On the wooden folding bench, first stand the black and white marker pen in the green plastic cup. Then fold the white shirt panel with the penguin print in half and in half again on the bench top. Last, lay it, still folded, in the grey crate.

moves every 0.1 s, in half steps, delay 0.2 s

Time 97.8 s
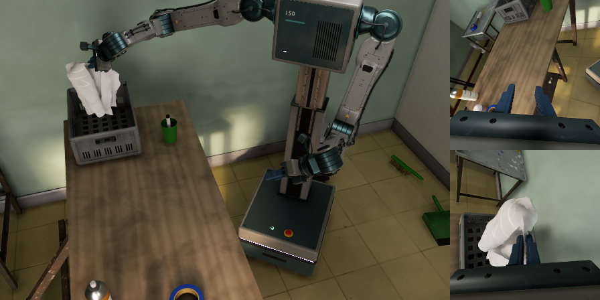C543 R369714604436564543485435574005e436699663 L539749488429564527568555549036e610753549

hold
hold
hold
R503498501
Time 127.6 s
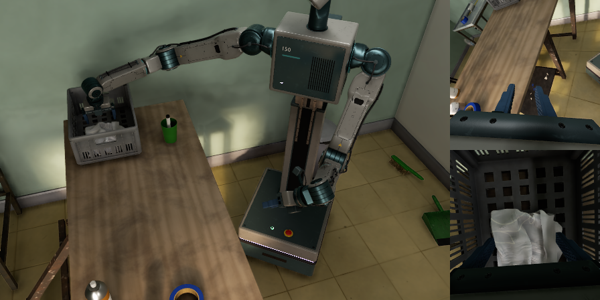C543 R359800626493597524595500530110e438739663 L539785488429564528568555549036e610789549

hold
R503498503500500500497
R502514512500500500496
R500530519
R498544526502500499500
R497550528
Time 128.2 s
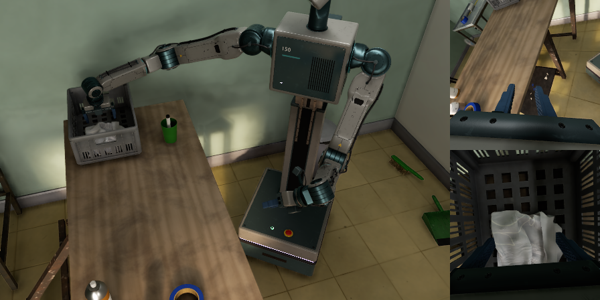C543 R358801627493597525595500530110e438739664 L539785488429564527568555549036e610789549

R499550523502500499497
R501546516
R501538510500500500497
R502532506
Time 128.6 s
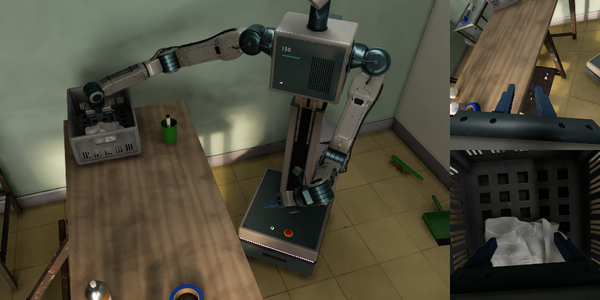C543 R358810631494597525595498530103e439743662 L539785488429564527568555549036e610789549

R503518503500500500497
R504508501
R503498501501500502497
R503496501
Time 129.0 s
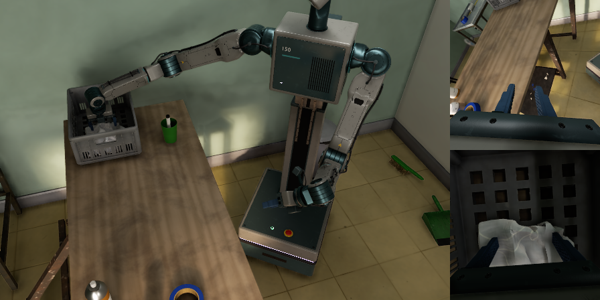C543 R357816633494597525595498530097e440747659 L539785488429564527568555549036e610789549

hold
hold
hold
R503500501
